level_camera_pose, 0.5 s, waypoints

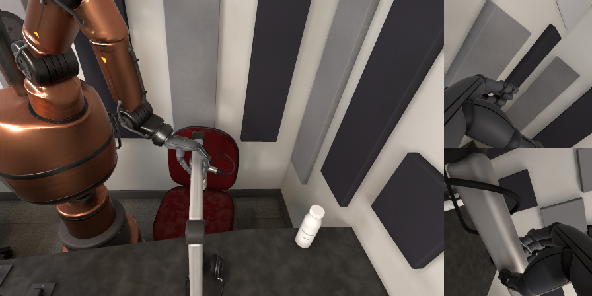R -50 470 489, 27 90 -33, 96 -26 9, 27, tips 14 26 103, 18 65 105, 4 66 105, -11 68 102. L -413 86 1102, 88 8 -48, -47 -11 -88, 81, tips 13 10 103, 18 -89 104, 3 -89 105, -11 -90 102. Camera 1745, 3 62 78, 100 -6 0
R488618372527590467596474509027t500500500i500500500m500500500r500500500 L397521525588508452453489412081t500500500i500500500m500500500r500500500

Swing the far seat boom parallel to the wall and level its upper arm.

R487618372526591467596475508014t500503499i500498500m500499499r500499500
